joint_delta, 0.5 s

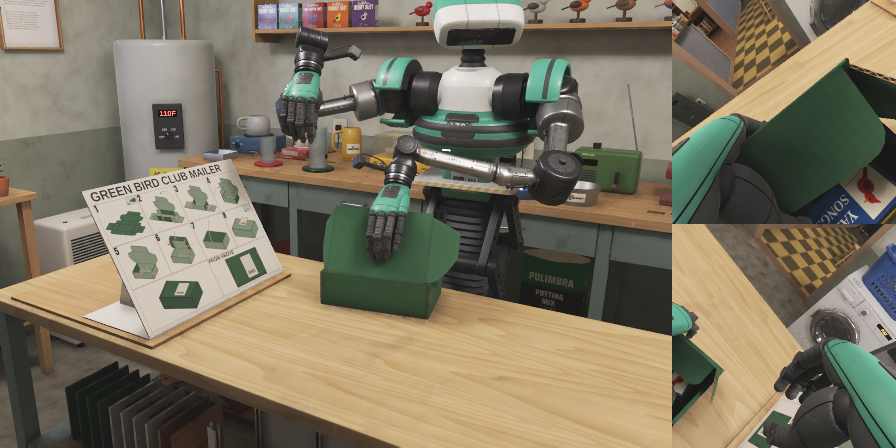R joints 71 50 -38 107 68 -95 24, 505 -207 349, -5 -1 -100, 95 31 -5, 28, tips 15 25 124, 21 68 125, 4 68 125, -13 69 122, -28 71 109. L joints 60 15 -69 95 18 -91 72, 525 -22 125, 6 2 -100, -99 -13 -6, 70, tips 15 -5 125, 21 -90 126, 4 -91 125, -12 -89 121, -28 -89 109. Torso joints 312. Base. Camera 1617 479 522, -84 -47 -28, -49 87 0

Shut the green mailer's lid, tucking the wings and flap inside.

R502500501500501498500499t500500500i500500500r500500500l500500500 L501511474530455501526510t500507499i500497499m500498500r500496500l500494497 T499 B500500500
